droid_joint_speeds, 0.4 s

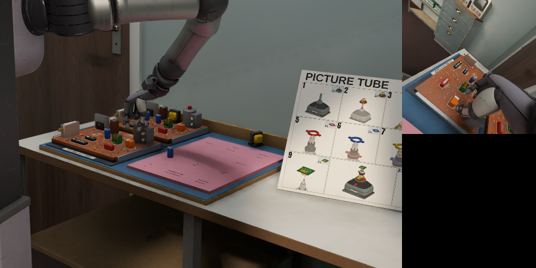R joints 102 56 42 103 -41 -30 -60, 418 -134 89, -18 6 -98, 36 93 -1, 16, tips 13 19 105, 13 59 105, 6 36 62, -9 33 56. Torso joints 813. Base. Camera -1056 -799 550, 91 30 -28, 32 -95 3

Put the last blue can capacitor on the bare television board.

[-0.14, 0.37, 0.06, -0.39, 0.19, -0.49, -0.66, 0.81, 0.000, 0.000, 0.000, 0.000, 0.000, 0.000, 0.000, 0.000, 0.000, 0.000, 0.000, 0.000, 0.000, 0.000, 0.000, 0.000]
